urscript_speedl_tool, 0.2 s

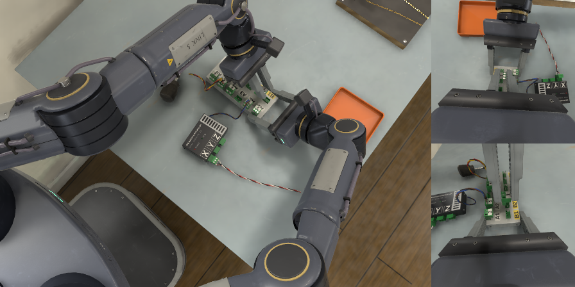R 115 845 290, -61 60 52, 65 0 76, 70. L 108 785 308, 42 83 -37, -65 0 -76, 14. Camera 863, 0 97 23, 100 0 0

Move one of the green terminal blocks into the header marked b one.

speedl(in_tool([0.000, 0.000, 0.000, 0.00, 0.00, 0.00]), a=5) # right
rq_move(117) # right
speedl(in_tool([0.011, -0.020, 0.063, 0.00, 0.00, 0.00]), a=5) # left
rq_move(255) # left
